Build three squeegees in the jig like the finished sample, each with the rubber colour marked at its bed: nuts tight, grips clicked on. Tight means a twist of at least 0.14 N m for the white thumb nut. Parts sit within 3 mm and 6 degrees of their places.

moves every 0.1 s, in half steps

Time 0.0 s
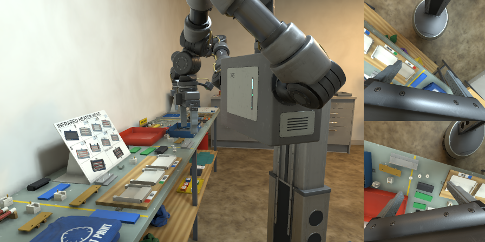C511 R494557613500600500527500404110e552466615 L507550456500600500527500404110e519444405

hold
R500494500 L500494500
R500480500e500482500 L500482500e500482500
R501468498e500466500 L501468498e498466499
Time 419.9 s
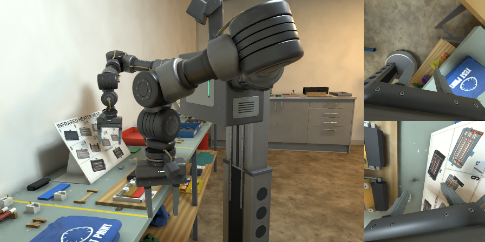C511 R413584538493600499401493485080e413485592 L491585383500600500401500486048e539491357

hold
hold
hold
R502502501
hold
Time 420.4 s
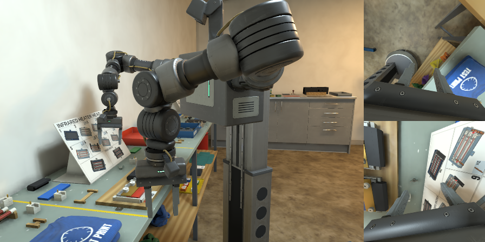C511 R413585539493600499401493485080e413486592 L491585383500600500401500486048e539491357

hold
hold
B500500504
B500500516
B500500534
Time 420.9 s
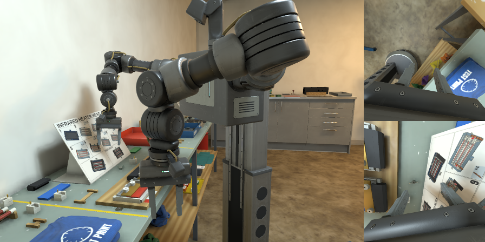C511 R412585535493600499402493482080e412486589 L495585382500600500401500483048e542491357

R500498496 L504500497 B500500549
B500500560
R503498495 L504502495 B500500565
L503500499 B500500566
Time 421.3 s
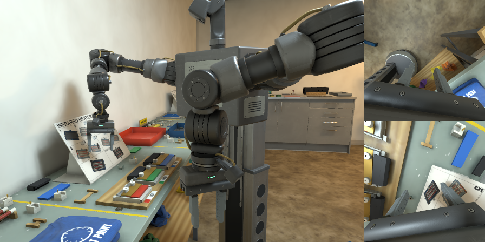C511 R411585509493600498407493464080e401486565 L520585374500600500406500465048e569491358

B500500560
B500500548
B500500535
R498500504498500499500 B500500517
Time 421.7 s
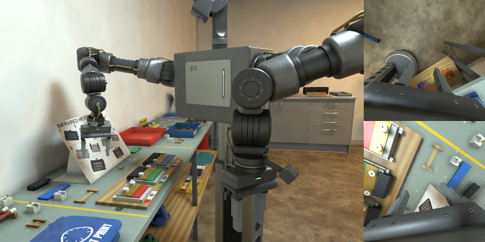C511 R413585491494600497412493452080e395486542 L539585371500600500412500453048e593491363

L496500503
R497500505 L495498502
hold
R500500500 L500500500
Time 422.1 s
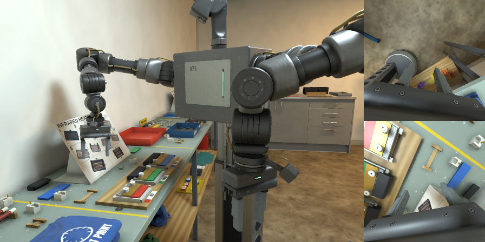C511 R412585492494600496412493452080e395486542 L538585372500600500412500453048e593491363

hold
hold
hold
hold
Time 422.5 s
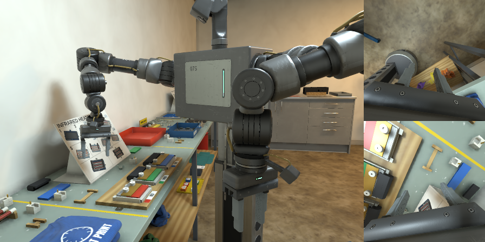C511 R413585491494600496412493452080e395486542 L539585372500600500412500453048e593491363

R499468502500504500500
R491440500500510500500
R457434502500520500500
R419454504500530500500
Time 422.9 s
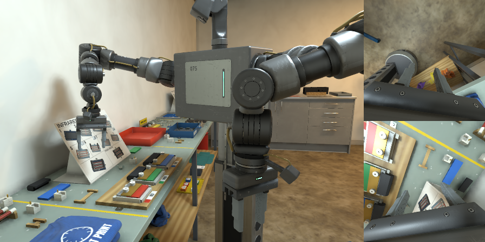C511 R407574492494600497408493461080e396481546 L539585372500600500412500453048e593491363

R389476505500536500500
R374492505500536500500e500500513
R369500505502536501500
R370500503502538501500
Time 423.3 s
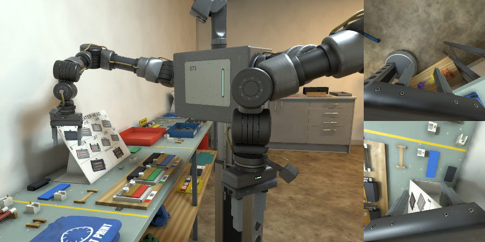C511 R381572493494600499401494487080e396480550 L538585372500600500412500453048e593491363

R377500504502536501500
R377504504499536502500
R382522506499536502500
R394548505501534503500
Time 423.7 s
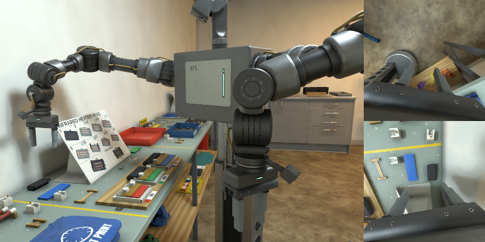C511 R357575494494600501401494513080e395484542 L539585372500600500412500453048e593491363

R433584502501524503500
R471610500501516503500e492582470
R496616500501510503500e493590486
R502606501499508502500
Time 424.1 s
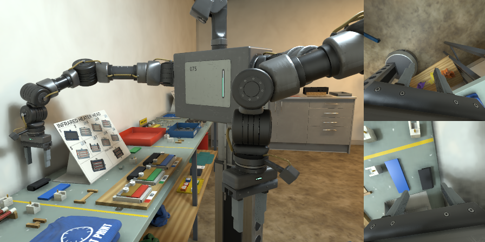C511 R351596494494600502403494524080e394499534 L539585372500600500412500453048e593491363

R502580501
R501552498499502502500
R501526498499502502500
hold
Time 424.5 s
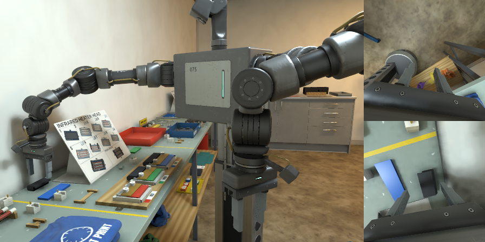C511 R351606494493600502404493526080e394508532 L539585372500600500412500453048e593491363

hold
hold
hold
R497526501
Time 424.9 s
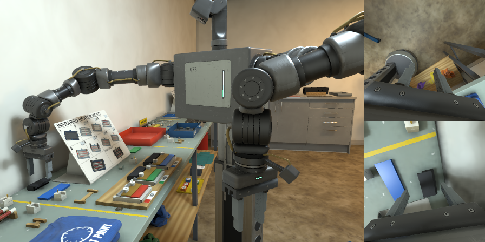C511 R351606494493600501404493526080e394508532 L539585372500600500412500453048e593491363

R498550499
R500556500501500498500
R504542497498498495476
R512520497497498488500
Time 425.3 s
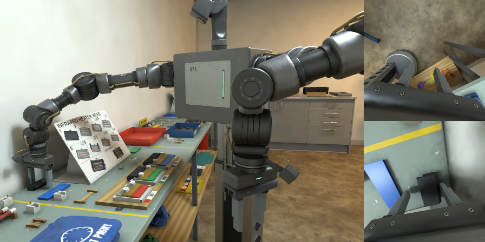C511 R351616494496600501403496525069e395514528 L539585372500600500412500453048e593491363

R522502495495500482500
R526494492495500478500
R525494494493500477500
R522496495495500478500
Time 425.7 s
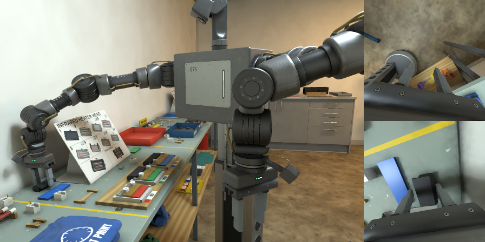C511 R356615493512599497404512525056e396517525 L539585372500600500412500453048e593491363

R520496496495500482500
R512496497496500489500
hold
hold
